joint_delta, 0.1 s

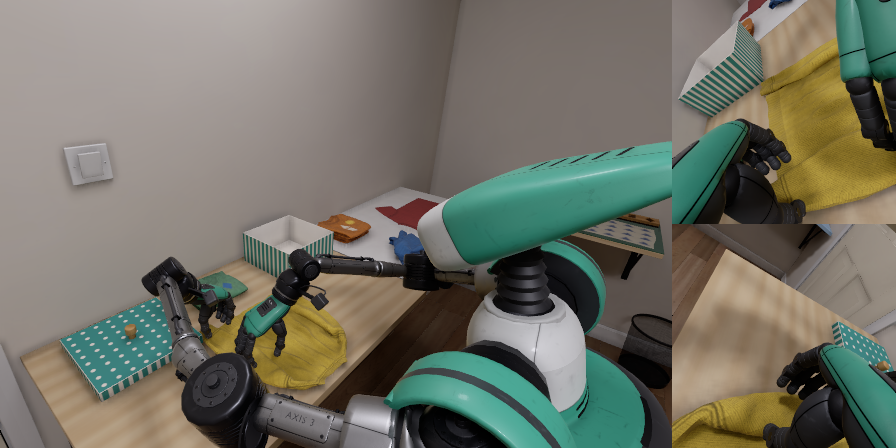R joints 79 16 -65 91 69 -70 -5, 522 106 57, -1 0 -100, 33 94 0, 42, tips 14 18 124, 21 75 125, 4 75 125, -13 75 122, -27 77 109. L joints 93 22 -68 45 102 -76 -62, 681 114 58, 1 -1 -100, -18 98 -1, 43, tips 15 -18 125, 21 -76 126, 4 -76 126, -12 -76 122, -28 -79 109. Torso joints 153. Base. Camera 52 498 648, 55 -73 -41, -79 -61 5

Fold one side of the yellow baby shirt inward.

R499498499496502503489501t500500500i500500500m499500500l500500500 L503491498486499495491499t500500500i500500500m500500500r500500500l500500500 B500500500
